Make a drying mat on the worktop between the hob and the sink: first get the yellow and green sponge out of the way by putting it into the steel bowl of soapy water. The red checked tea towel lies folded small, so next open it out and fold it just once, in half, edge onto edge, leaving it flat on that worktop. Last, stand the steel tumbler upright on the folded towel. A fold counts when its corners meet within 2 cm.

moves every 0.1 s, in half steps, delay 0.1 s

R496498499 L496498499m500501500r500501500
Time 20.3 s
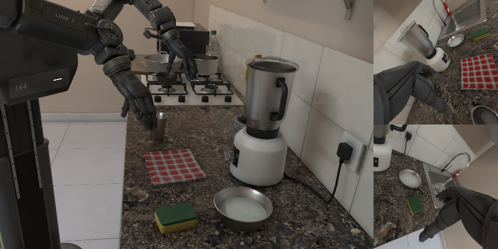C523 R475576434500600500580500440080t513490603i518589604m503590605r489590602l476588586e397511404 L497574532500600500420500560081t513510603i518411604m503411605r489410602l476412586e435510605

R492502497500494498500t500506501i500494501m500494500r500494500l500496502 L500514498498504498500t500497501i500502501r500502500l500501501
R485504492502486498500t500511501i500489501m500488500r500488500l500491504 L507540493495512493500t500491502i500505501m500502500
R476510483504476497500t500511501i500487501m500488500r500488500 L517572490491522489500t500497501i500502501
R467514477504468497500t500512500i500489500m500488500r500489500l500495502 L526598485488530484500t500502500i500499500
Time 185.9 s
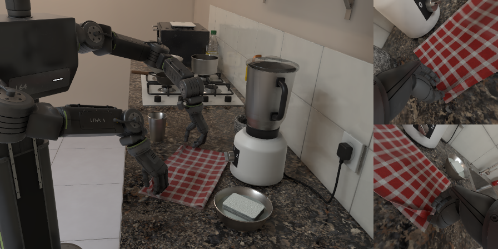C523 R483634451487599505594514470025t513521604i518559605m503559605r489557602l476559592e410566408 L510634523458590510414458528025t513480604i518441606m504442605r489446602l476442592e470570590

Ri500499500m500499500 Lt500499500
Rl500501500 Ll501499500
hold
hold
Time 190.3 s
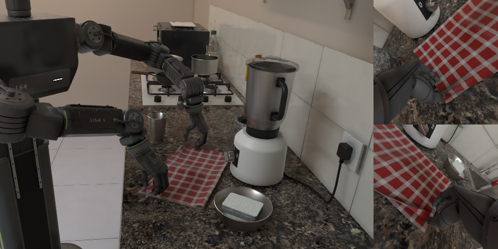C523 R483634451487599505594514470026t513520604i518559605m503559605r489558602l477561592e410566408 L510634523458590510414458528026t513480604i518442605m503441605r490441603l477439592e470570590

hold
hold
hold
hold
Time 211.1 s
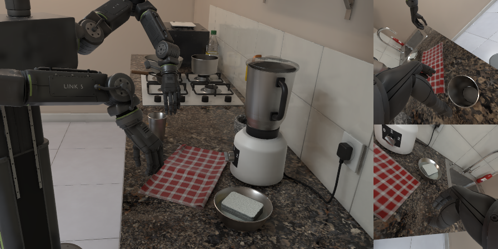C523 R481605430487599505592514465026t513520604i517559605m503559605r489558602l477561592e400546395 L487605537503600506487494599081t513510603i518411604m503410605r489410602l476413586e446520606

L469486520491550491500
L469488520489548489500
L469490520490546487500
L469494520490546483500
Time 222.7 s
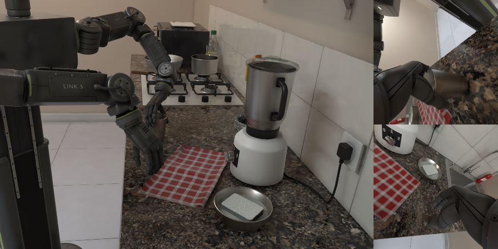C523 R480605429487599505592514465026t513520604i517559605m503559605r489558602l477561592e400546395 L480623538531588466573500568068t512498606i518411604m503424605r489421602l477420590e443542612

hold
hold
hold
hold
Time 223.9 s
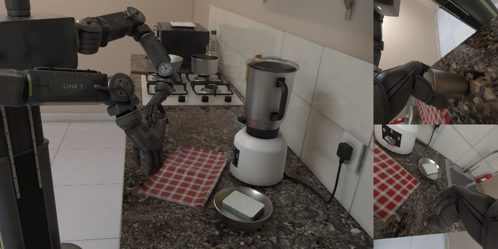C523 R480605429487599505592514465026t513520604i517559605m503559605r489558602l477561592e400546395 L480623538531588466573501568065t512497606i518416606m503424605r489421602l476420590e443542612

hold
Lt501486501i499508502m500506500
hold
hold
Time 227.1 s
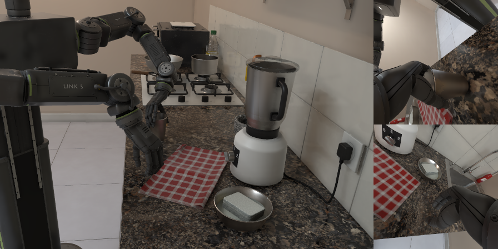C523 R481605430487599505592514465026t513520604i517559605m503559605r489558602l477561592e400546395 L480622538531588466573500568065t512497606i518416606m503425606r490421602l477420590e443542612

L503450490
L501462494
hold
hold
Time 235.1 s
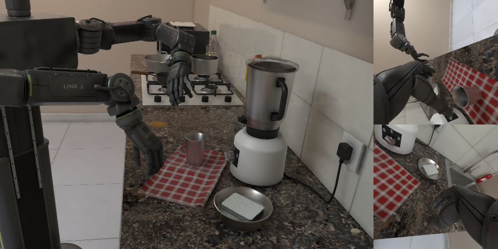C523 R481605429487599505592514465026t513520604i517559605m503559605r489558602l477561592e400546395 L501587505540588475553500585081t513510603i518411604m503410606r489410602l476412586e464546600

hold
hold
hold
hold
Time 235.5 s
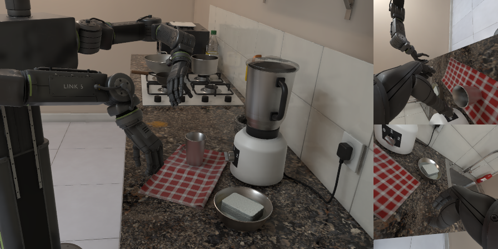C523 R481605430487599505592514465026t513520604i517559605m503559605r489558602l477561592e400546395 L501587505540588475553500585081t513510603i518411604m503410606r489410602l476412586e464546600

hold
hold
hold
hold
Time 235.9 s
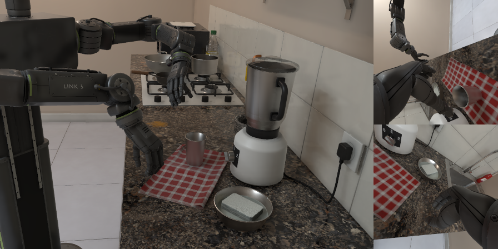C523 R481605430487599505592514465026t513520604i517559605m503559605r489558602l477561592e400546395 L501587505540588475553500585081t513510603i518411604m503410606r489410602l476412586e464546600

hold
hold
hold
hold
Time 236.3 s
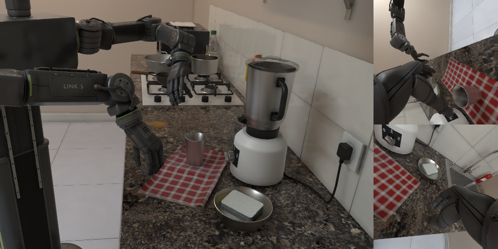C523 R481605430487599505592514465026t513520604i517559605m503559605r489558602l477561592e400546395 L501587505540588475553500585081t513510603i518411604m503410606r489410602l476412586e464546600

hold
hold
hold
hold
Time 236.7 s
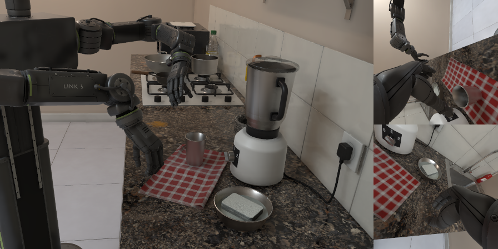C523 R481605429487599505592514465026t513520604i517559605m503559605r489558602l477561592e400546395 L501587505540588475553500585081t513510603i518411604m503410606r489410602l476412586e464546600

hold
hold
hold
hold
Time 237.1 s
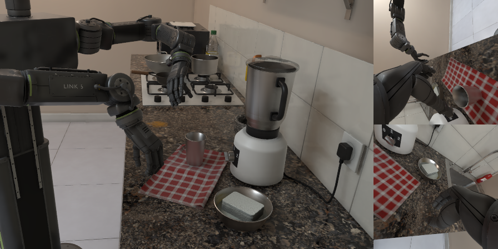C523 R481605430487599505592514465026t513520604i517559605m503559605r489558602l477561592e400546395 L501587505540588475553500585081t513510603i518411604m503410606r489410602l476412586e464546600

hold
hold
hold
hold
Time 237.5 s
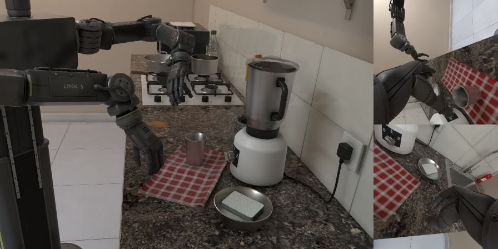C523 R481605430487599505592514465026t513520604i517559605m503559605r489558602l477561592e400546395 L501587505540588475553500585081t513510603i518411604m503410606r489410602l476412586e464546600

hold
hold
hold
hold
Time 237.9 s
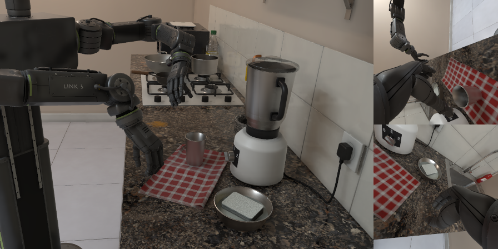C523 R481605430487599505592514465026t513520604i517559605m503559605r489558602l477561592e400546395 L501587505540588475553500585081t513510603i518411604m503410606r489410602l476412586e464546600

done
